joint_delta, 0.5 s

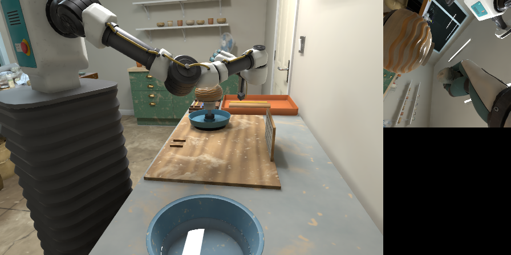R joints 31 46 63 141 -95 -158, 524 -325 291, 75 66 5, -65 71 27, 0, tips 16 47 121, 23 58 125, 4 57 125, -12 53 121, -27 55 109. Torso joints 449. Base. Camera -405 -890 412, 73 58 -36, 60 -80 -5

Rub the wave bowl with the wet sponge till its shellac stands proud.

R561425566223545752500t503519491i498483493m500493497r500500500 B500500500
